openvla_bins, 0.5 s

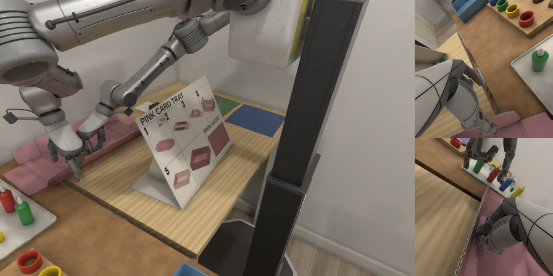R -403 56 984, -10 86 51, -62 34 -71, 0, tips 18 45 133, 24 56 136, 6 53 135, -11 55 131. L -420 91 813, -29 73 62, -82 -53 23, 57, tips 10 -1 134, 16 -101 135, 7 -47 80, -11 -44 71. Base. Camera 630, 7 -84 -54

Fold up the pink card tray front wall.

156 134 120 128 128 128 0 128 128 128 128 128 128 128 128 128 128 128 128 131 135 122 128 128 128 139 128 128 128 128 128 128 128 128 128 128 128 128 128 128 128
